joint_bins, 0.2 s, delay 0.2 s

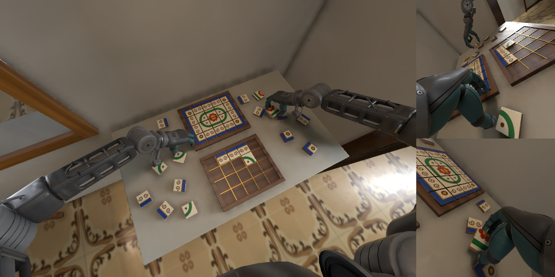R joints 70 78 -99 92 85 -28 -5, 523 -465 60, -4 -5 -100, 94 33 -5, 46, tips 15 16 124, 24 77 126, 7 77 126, -10 41 57. L joints 69 34 -97 95 86 -35 -25, 482 2 62, 2 -5 -100, -19 98 -6, 59, tips 15 -10 124, 24 -83 126, 6 -84 126, -10 -40 66. Torso joints 373. Base. Head -19 67. Camera 215 -19 733, 37 -13 -92, -33 -95 0

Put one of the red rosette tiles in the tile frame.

125 127 132 129 151 118 85 84 128 128 128 128 128 128 128 128 128 128 128 128 129 136 129 122 144 124 109 156 128 128 128 128 128 128 128 128 128 128 128 128 128 128 128 128 128 128
